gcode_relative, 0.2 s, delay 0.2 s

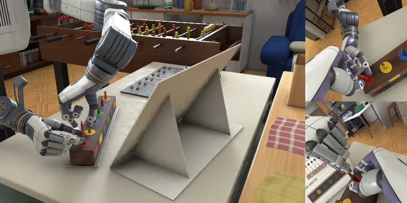R 545 -16 73, 62 74 -27, 77 -64 0, 8, tips 15 30 124, 15 64 126, 7 43 73, -10 40 64, -22 39 59. L 551 -10 112, 1 1 -100, 84 55 1, 11, tips 16 -28 124, 15 -65 125, 6 -43 75, -10 -40 66, -21 -39 60. Base. Camera 1098 -397 448, -58 71 -40, 78 63 0

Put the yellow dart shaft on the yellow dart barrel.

T1 G91 G1 X-6.1 Y-6.3 Z2.2 A0.0 B0.0 C0.0 S8.3
T2 G91 G1 X-0.1 Y0.0 Z11.1 A0.0 B0.0 C0.0 S11.1
